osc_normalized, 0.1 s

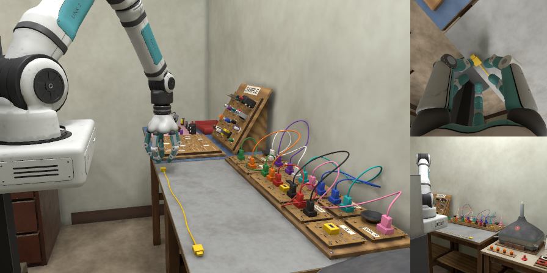R 368 378 56, -1 1 -100, 1 -100 -1, 43, tips 0 -30 146, 28 -9 147, 18 24 146, -17 24 147, -28 -9 147. Base. Camera 237 -723 373, 24 95 -22, 97 -25 0

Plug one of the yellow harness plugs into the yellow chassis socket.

[0.002, 0.002, -0.060, -0.002, -0.006, 0.004, 0.45, 0.000, 0.000, 0.000, 0.000, 0.000, 0.000, 0.000, 0.000, 0.000, 0.000, 0.000, 0.000, 0.000, 0.000, 0.000, 0.000, 0.000, 0.000]
